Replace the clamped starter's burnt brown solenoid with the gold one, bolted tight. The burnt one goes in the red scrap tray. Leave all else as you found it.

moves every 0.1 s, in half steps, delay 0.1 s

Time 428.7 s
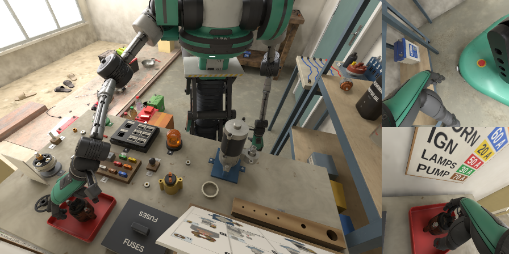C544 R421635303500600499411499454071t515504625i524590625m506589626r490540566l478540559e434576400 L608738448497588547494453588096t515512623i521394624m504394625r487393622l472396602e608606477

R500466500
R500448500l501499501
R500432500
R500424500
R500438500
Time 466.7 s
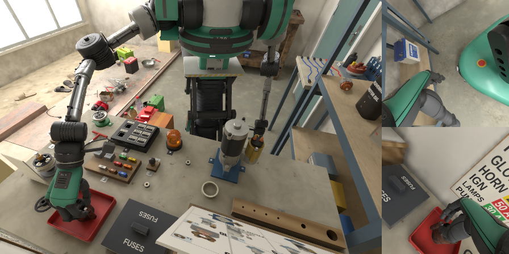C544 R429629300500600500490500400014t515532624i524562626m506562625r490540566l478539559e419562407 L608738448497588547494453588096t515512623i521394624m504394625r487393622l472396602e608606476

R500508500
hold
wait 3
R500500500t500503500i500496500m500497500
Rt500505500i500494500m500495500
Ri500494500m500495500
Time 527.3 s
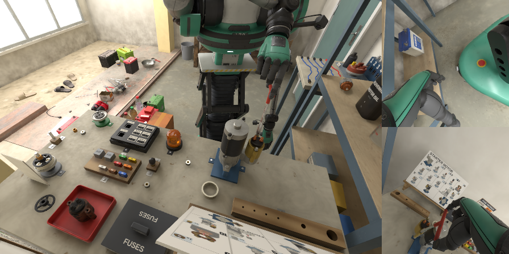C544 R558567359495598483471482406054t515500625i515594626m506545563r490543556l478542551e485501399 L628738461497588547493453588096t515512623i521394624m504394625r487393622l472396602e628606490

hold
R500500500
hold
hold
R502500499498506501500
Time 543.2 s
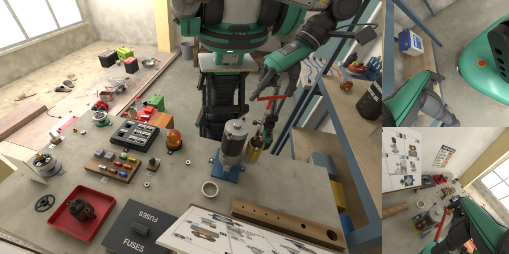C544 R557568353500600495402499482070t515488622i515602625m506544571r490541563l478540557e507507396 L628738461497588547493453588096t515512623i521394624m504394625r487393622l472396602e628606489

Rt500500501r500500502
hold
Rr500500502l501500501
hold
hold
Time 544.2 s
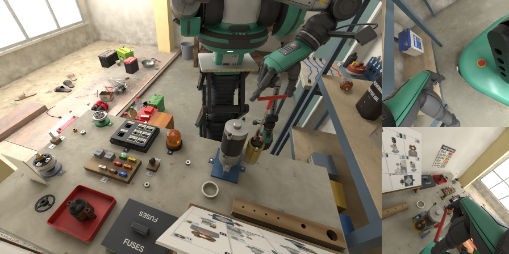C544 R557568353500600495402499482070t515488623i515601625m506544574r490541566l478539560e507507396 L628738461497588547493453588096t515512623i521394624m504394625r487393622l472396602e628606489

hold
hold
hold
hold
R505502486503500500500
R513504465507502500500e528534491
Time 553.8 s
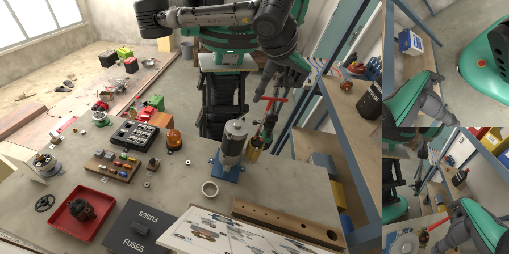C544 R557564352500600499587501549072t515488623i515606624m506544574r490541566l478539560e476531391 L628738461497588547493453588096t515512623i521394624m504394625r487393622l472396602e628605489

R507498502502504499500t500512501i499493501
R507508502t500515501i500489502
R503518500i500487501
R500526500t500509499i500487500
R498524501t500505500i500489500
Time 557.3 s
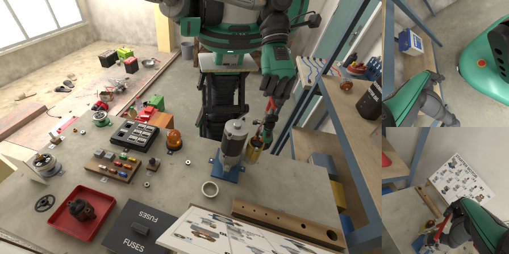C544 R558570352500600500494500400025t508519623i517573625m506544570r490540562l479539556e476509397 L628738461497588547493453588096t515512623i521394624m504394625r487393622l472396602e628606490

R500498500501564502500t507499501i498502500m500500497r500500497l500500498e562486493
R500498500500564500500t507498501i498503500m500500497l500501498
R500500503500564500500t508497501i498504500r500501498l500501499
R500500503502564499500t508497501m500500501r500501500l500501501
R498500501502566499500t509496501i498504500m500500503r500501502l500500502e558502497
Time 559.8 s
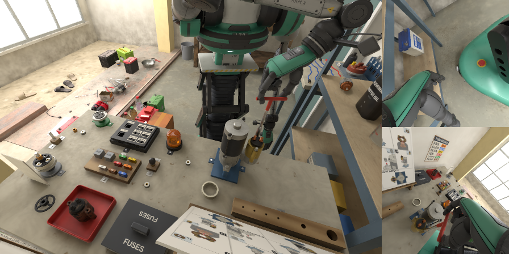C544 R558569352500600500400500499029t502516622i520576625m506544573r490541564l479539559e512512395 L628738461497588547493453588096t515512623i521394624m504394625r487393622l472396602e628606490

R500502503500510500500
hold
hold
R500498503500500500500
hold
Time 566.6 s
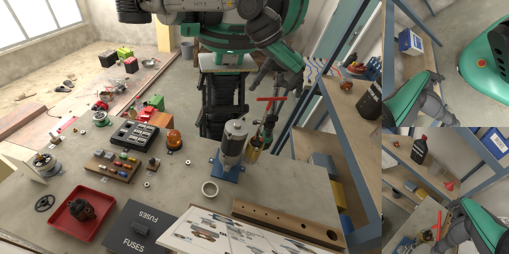C544 R558564353500600500597500478066t515491624i515599625m506544574r491540566l479539560e462526397 L628738461497588547493453588096t515512623i521394624m504394625r487393622l472396602e628606490

R500502500500466500500t500513500i500487500
R500502500500468500500t500513500i500494500
R500500500500468500500t500504500i500495500
R501500502500468500500t500517500i501482499m500500498r499501498l500500498e523504490
R500498500500468500500t500504500i500499500m499500500r499500500l500501500
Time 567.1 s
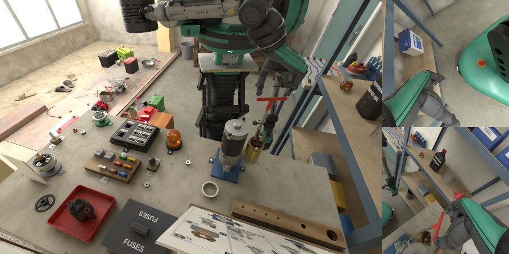C544 R558564353500600500600500509041t515507624i515582625m506544574r491540566l479539560e467529394 L628738461497588547493453588096t515512623i521394624m504394625r487393622l472396602e628606490

R500500500500468500500t500513499i500492499m500500499r500500499l500500499
R500500500500468500500t500496500i499509500m500500501r500500501l500500501
R500500500500468503500t500496500
R500500500500468503500
R500502500500466500500
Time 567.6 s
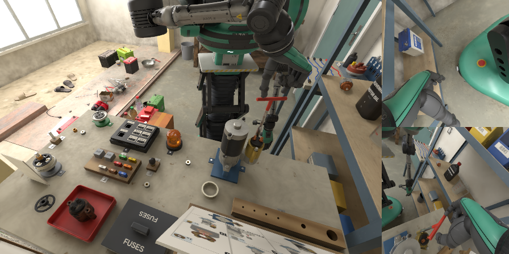C544 R558564353500600500592500538035t515513624i515581625m506544574r490540566l478539559e474531391 L628738461497588547493453588096t515512623i521394624m504394625r487393622l472396602e628606490

R501500502500466500500
R501500502500468500500e532496493
R500502500500470500500
R500510500500482500500
R498520501500494503500
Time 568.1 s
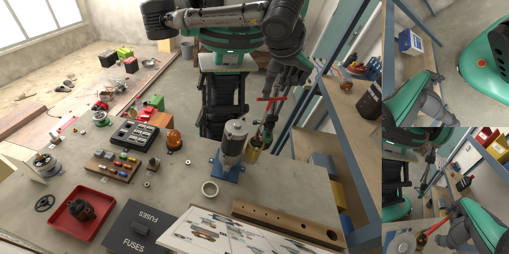C544 R558564353501600500577499563036t515511624i515582625m506544574r490540566l478539560e482532389 L628738461497588547493453588096t515512623i521394624m504394625r487393622l472396602e628605489

R498526501
R500526500
R500516500
hold
hold
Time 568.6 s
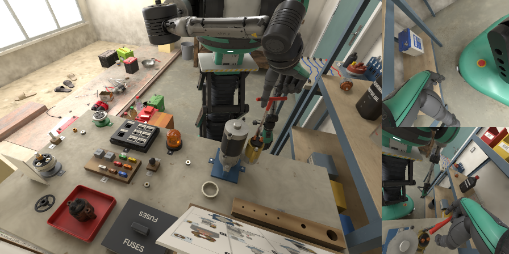C544 R558570353499600500577501564036t515511624i515582625m506544574r490540566l478539560e481534389 L628738461497588547493453588096t515512623i521394624m504394625r487393622l472396602e628605489

R499498498500526500500
R499498498500554500500e447494513
R498498501500564497500
R498498501500564497500
R498498501500564497500e447484520
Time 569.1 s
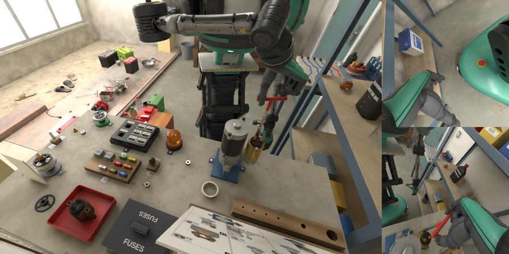C544 R558570353500600500595500532037t515511624i515582625m506544574r490540566l478539560e470533392 L628738461497588547493453588096t515512623i521394624m504394625r487393622l472396602e628605489

R500498500499566498500
R502498499500566500500
R500496497502564499500t511501501
R499498496500552497500t516501502i495500500e479472516
R499498496500538497500t519501502i494501500
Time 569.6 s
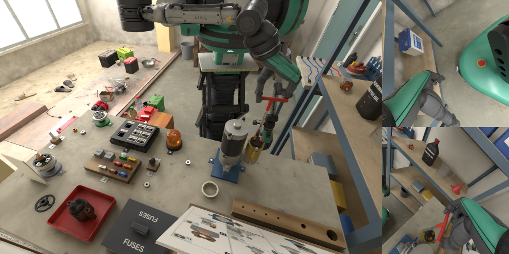C544 R559570354499600500597501477037t502511623i520582626m506544574r490540566l478539560e461527397 L628738461497588547493453588096t515512623i521394624m504394625r487393622l472396602e628605489

R499498496500530500500t521502502i493501500
R499498496500528500500t524502501
R499498496500528500500t516502501i495499499
R499500498500500500500t513510500i497491498m500500498r500500498l501500498
Rt512518499i498483497m500500497r500500497
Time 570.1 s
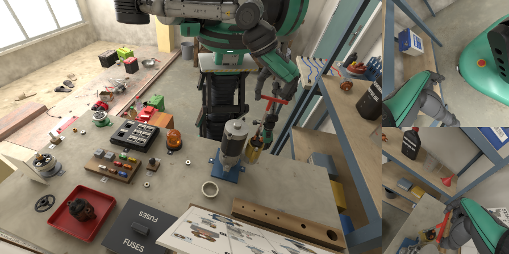C544 R559570353500600500591500460037t504511623i519581626m506544574r490540566l478539560e460525398 L628738461497588547493453588096t515512623i521394624m504394625r487393622l472396602e628606490

Rt511523498i498478496m500500497l501500497
Rm500500497r500500497
Rm500500497r500500497l501500497
Ri499487497m500500497l500500498
R497496500500494500500t511508500i498492499m500500499
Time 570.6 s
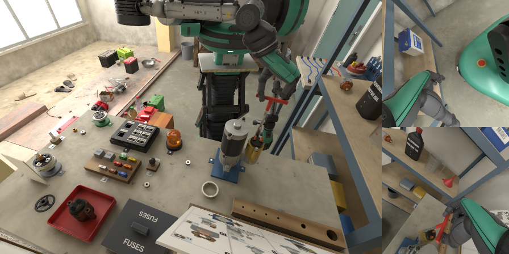C544 R559570353500600500593500464021t504521623i518572625m506544569r490540561l479539555e460525398 L628738461497588547493453588096t515512623i521394624m504394625r487393622l472396602e628606490

R496494498499480498500t508490504i498510503m500500502r500500502l500500502
R496490495499472498500t510471502i497527501m500500505l500500504
R498484497500472500500t505468499i497532498m500500505
R500478500500482500500t507471495i497529494m500500504r500500502
R500470500500492500500t504487496i499515495r500500502l500500502
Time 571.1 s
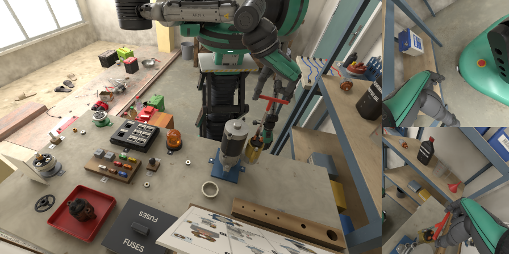C544 R558568353500600500599500485063t512494624i516600625m506544573r490540563l479539558e462528396 L628738461497588547493453588096t515512623i521394624m504394625r487393622l472396602e628606490

R500474500t503496499i500503499r500500502
R500486503t500502501i500498501r500500502
R500496503500520500500e495480506
R500498500502546499500
R500500500502564499500
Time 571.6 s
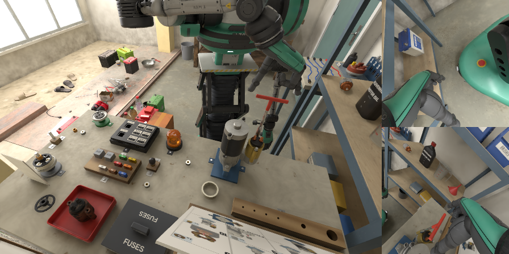C544 R558563353500600500597500476073t515487623i515606623m506544575r490540566l478539560e461524398 L628738461497588547493453588096t515512623i521394624m504394625r487393622l472396602e628606490

R500498503502570499500
R501498502500552500500
R503498500500524500500
hold
hold
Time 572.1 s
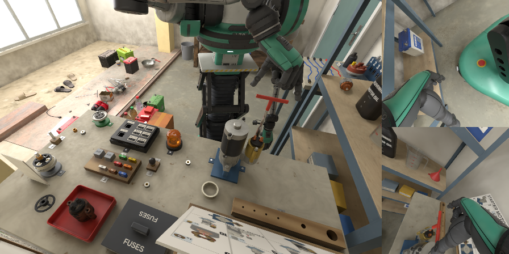C544 R558563353500600500579500438072t515488623i515606624m506544575r490540566l478539560e460518400 L628738461497588547493453588096t515512623i521394624m504394625r487393622l472396602e628606490

R498506501
R498516501e498500501
R500516500
hold
R500500500
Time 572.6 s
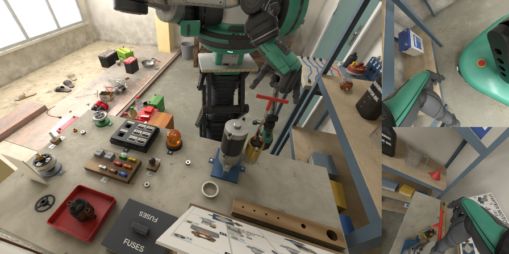C544 R558566353500600500579500438072t515488623i515606624m506544575r490540566l478539560e460518400 L628738461497588547493453588096t515512623i521394624m504394625r487393622l472396602e628606490

hold
hold
R500502500500492500500
R500506500498482501500
R498508501498476501500
R497508500498474501500
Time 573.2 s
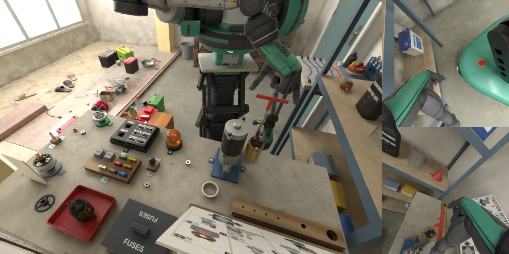C544 R558567353500600499584500445072t515488623i515606624m506544575r490540566l478539560e460521399 L628738461497588547493453588096t515512623i521394624m504394625r487393622l472396602e628606490

R497510500500472500500
R498508501500472500500
R498506501500480500500
R500502500
hold
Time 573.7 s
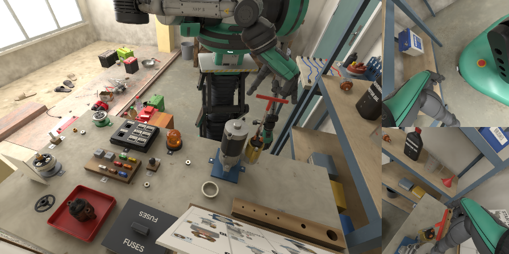C544 R558569353500600499594500465072t515488623i515606624m506544575r490540566l478539560e460525398 L628738461497588547493453588096t515512623i521394624m504394625r487393622l472396602e628606490

hold
Rt500503501i500497501
Rt500508502i500491502
Rt500512501i500489501
Rt500512501i500488501
Rt500510500i500490500
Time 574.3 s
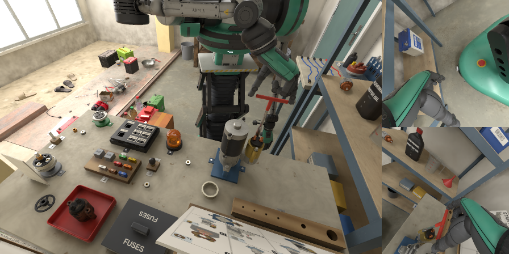C544 R558569353500600499594500465057t515498625i515596625m506544575r490540566l478539560e460525398 L628738461497588547493453588096t515512623i521394624m504394625r487393622l472396602e628606490

Rt500503501i500494501m500500499l501500499
Rt501515502i501483502m500500497r500500498l501500497
Rt501527501i502472500r500500497
Rt501530500i502470499m500500497r500500497l501500497
Rt501530500m500500497r500500497l501500497
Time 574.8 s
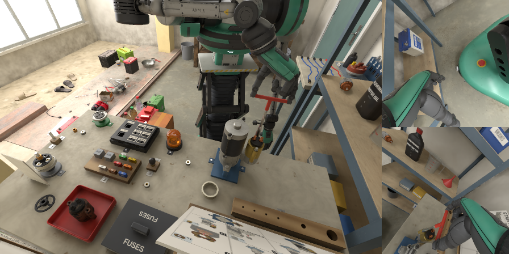C544 R558569353500600499594500465054t515499625i515593626m506544571r490540564l479539557e459525398 L628738461497588547493453588096t515512623i521394624m504394625r487393622l472396602e628606490

Rm500500497r500500497
Rm500500497r500500497l500500498
Rm500500497r500500497l500500498
hold
Rm500500497r500501497l500501498
hold
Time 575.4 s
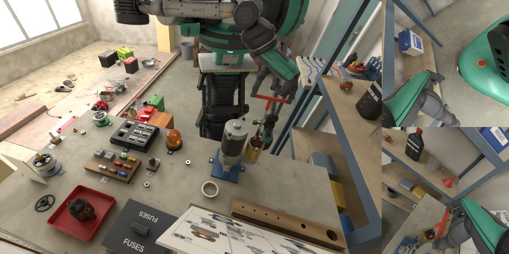C544 R558569353500600499594500465054t515499625i515593626m506544566r491540559l479540553e459525398 L628738461497588547493453588096t515512623i521394624m504394625r487393622l472396602e628606490

Rm500500497
Rm500501498r499501499l500501499
hold
R500498500
R500494500r500502499l500501499
R500490500
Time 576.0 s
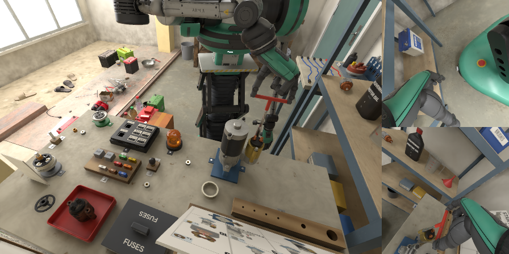C544 R558569353500600499594500465055t515499625i515593626m506545563r490541557l478541551e460525398 L628738461497588547493453588096t515512623i521394624m504394625r487393622l472396602e628606490

R500486500
R500486500
R500490500
hold
hold
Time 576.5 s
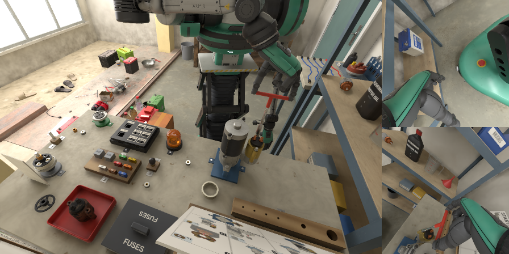C544 R558566353500600499594500465055t515499625i515593626m506545563r490543556l478542551e460524398 L628738461497588547493453588096t515512623i521394624m504394625r487393622l472396602e628606490

R500480500e502482503
R500462503e505476504
R500456503498504501500e501482504
R498466504497512500500e496482508
R494478505492526496500e485476516
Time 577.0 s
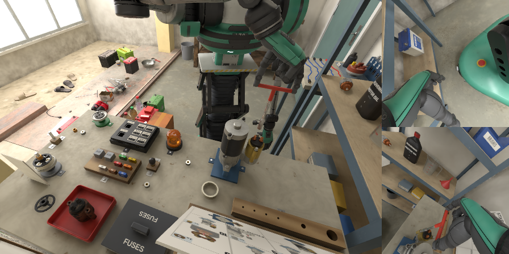C544 R558558353500600498592500461055t515499625i515593626m506545563r490543556l478542551e460519399 L628738461497588547493453588096t515512623i521394624m504394625r487393622l472396602e628606490

R490494507486540495500
R490498510484546492500
R492500513484548492500
R497502512487548492500
R500504510487548492500
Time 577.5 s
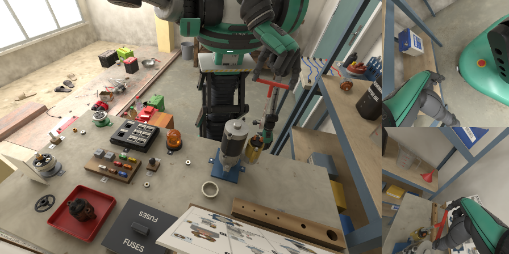C544 R555558355502599484568487428055t515499625i515593626m506545563r490543556l478542551e456513404 L628738461497588547493453588096t515512623i521394624m504394625r487393622l472396602e628606490

R502504509485548494500
R504504509485548494500
R506504508484550492500e542476486
R508506507484550492500e555474483
R510506507484548492500e563478480
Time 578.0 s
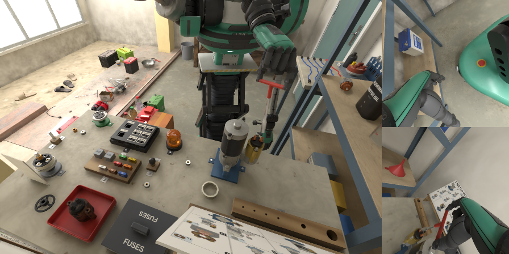C544 R556559357498595469529471409055t515499625i515593626m506545563r490543556l478542551e465508402 L628738461497588547493453588096t515512623i521394624m504394625r487393622l472396602e628606490

R512506506487548492500e573486477
R514508502487548492500e581488478
R516510501485548494500
R516508501485548494500
R514510499488544494500
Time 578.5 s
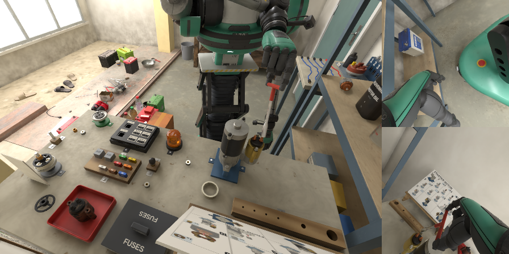C544 R559561357488590459486457411055t515499625i515593626m506545563r490543556l478542551e486506396 L628738461497588547493453588096t515512623i521394624m504394625r487393622l472396602e628606490

R506518495492528496500
R497524492496512498500
R491526492
R491524492
R494516495
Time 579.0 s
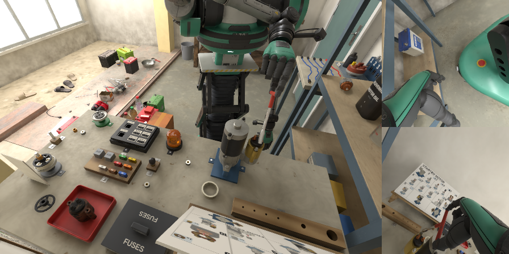C544 R559567355484589457473454415055t515499625i515593626m506545563r490543556l478542551e492510394 L628738461497588547493453588096t515512623i521394624m504394625r487393622l472396602e628606490

R499506498
Re504496502
hold
Rt500530499
hold
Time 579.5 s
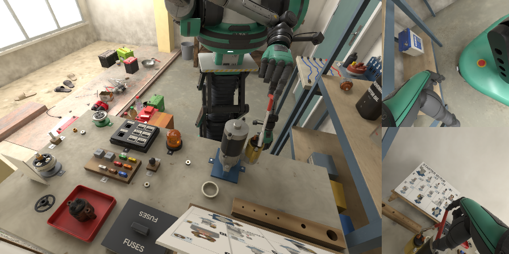C544 R559568355484589457473454415055t515499625i515593626m506545563r490543556l478542551e492510394 L628738461497588547493453588096t515512623i521394624m504394625r487393622l472396602e628606490

R498502501
R497506502
R496508501
R496506501
R496504501
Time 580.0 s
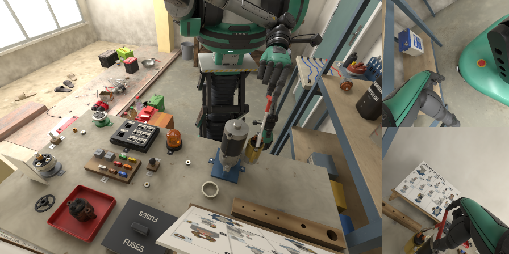C544 R558570355484589457473454415055t514499625i515593626m506545563r490543556l478542551e492510393 L628738461497588547493453588096t515512623i521394624m504394625r487393622l472396602e628606490

hold
R500500500
R502500499
hold
hold
hold
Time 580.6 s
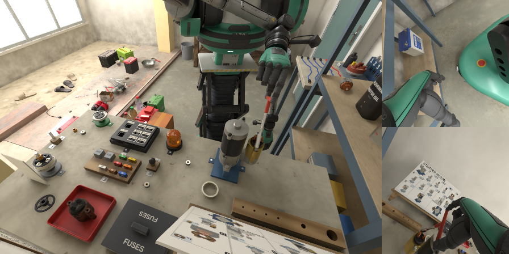C544 R558570355484589457473454415055t514499625i515593626m506545563r490543556l478542551e492511393 L628738461497588547493453588096t515512623i521394624m504394625r487393622l472396602e628606490

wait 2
R499500498
R499500496498502501500t502530500
R500500493501502502500
R497498490503500500500
R494492482508500497500
R491486472518500494500
R487486462524500492500
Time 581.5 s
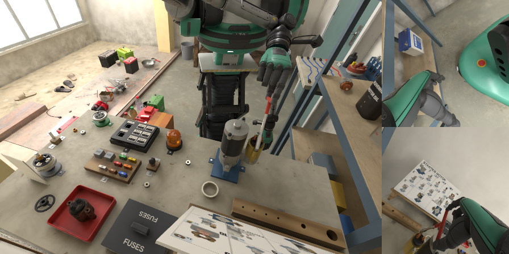C544 R557569352485591461472458413055t514499625i515593626m506545563r490543556l478542551e489511393 L628738461497588547493453588096t515512623i521394624m504394625r487393622l472396602e628606490

R484486459526500491500
R487490462524500492500
R490494467521500494500
R493498478512500496500
R497500490504500499500
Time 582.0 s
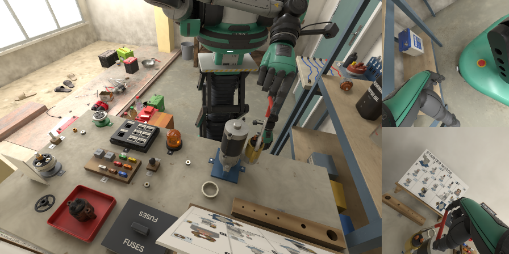C544 R554566343491598483470481407055t514499625i515593626m506545563r490543556l478542551e483513393 L628738461497588547493453588096t515512623i521394624m504394625r487393622l472396602e628606490

R499500498500500500500
hold
Rt503530500
hold
hold
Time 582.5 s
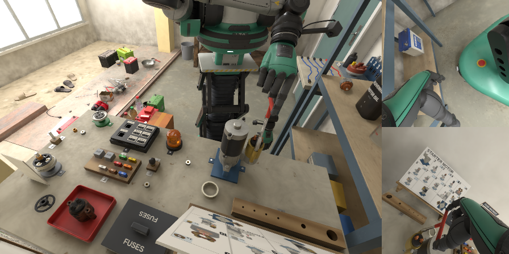C544 R554566343492598484470482406055t515499625i515593626m506545563r490543556l478542551e482513393 L628738461497588547493453588096t515512623i521394624m504394625r487393622l472396602e628606490

R500500497500508500500
R505500496500520500500
R508500497500530500500
R509500496498532501500
R508500494498532501500
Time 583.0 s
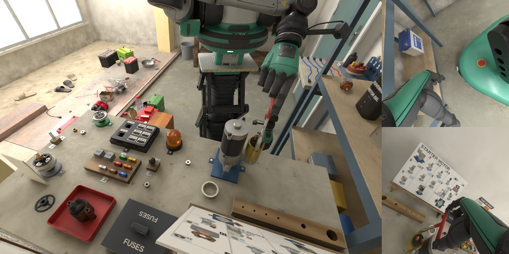C544 R555566343490598486455483412055t516499625i515593626m506545563r490543556l478542551e490514392 L628738461497588547493453588096t515512623i521394624m504394625r487393622l472396602e628606490

R506500495500532500500
R502500496500526500500
hold
R500500500
R500500500498500501500
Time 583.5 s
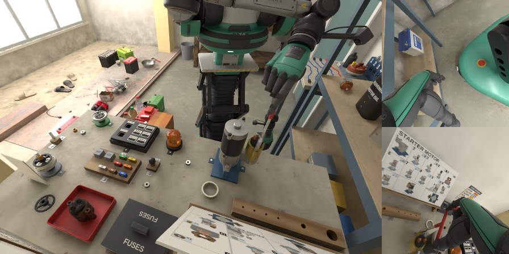C544 R556566342487598488439482423055t516499625i515593626m506545563r490543556l478542551e497515392 L628738461497588547493453588096t515512623i521394624m504394625r487393622l472396602e628606490

hold
hold
R499500498500508500500
R502500496500520500500
R505500494500530500500
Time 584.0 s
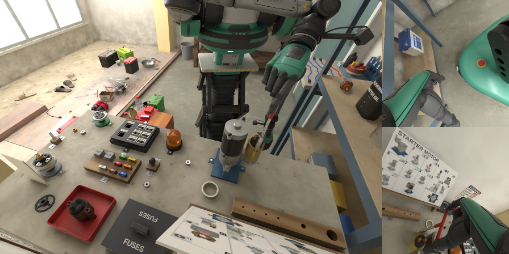C544 R556566342486598489435482426055t516499625i515593626m506545563r490543556l478542551e499516391 L628738461497588547493453588096t515512623i521394624m504394625r487393622l472396602e628606490

R505500494498532501500
R505502494498532501500
R504502492500532500500
R501500494500526500500
R500500497t500531500
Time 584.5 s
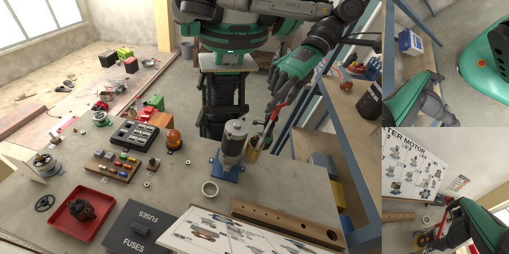C544 R558566340484598493417483448055t516499625i515593626m506545563r490543556l478542551e510519392 L628738461497588547493453588096t515512623i521394624m504394625r487393622l472396602e628606490

hold
hold
R498500501498502501500
R500500497498514501500
R502500493501526502500
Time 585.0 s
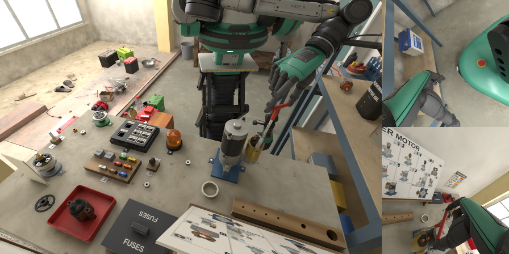C544 R558566340483598493414482452055t514499625i515593626m506545563r490543556l478542551e512519393 L628738461497588547493453588096t515512623i521394624m504394625r487393622l472396602e628606490

R503500490501532502500t503531500
R501500492498532501500
R501500492498532501500
R500500493500530500500
R499498496500518500500
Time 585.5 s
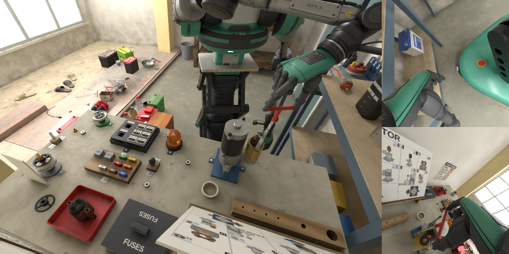C544 R559566338482598499404482479055t515499625i515593626m506545563r490543556l478542551e528519399 L628738461497588547493453588096t515512623i521394624m504394625r487393622l472396602e628606490

R499498498498506501500
hold
hold
R498496501e507488510
R500492503500496503500e503484508
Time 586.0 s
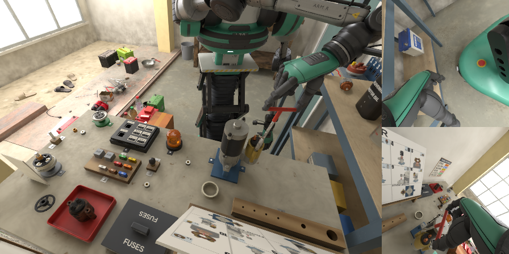C544 R559566338482598499403483484055t515499625i515593626m506545563r490543556l478542551e530518400 L628738461497588547493453588096t515512623i521394624m504394625r487393622l472396602e628606490

R503492508496486505500e489478498
R505496514496480505500e472476493
R506502515496476505500e468480491
R506500515496476505500e467484493
R506500515496476505500e466490491
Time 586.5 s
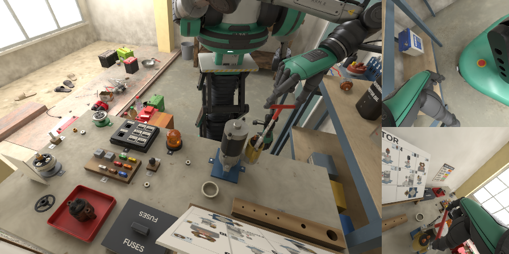C544 R560565340479597494407478470055t516499625i515593626m506545563r490543556l478542551e523512399 L628738461497588547493453588096t515512623i521394624m504394625r487393622l472396602e628606490

R506502515496476505500e470494490
R504502515496476505500e469498489
R502502516494478505500e469500489
R502502516494478505500e469504489
R501502514496476505500e472504489
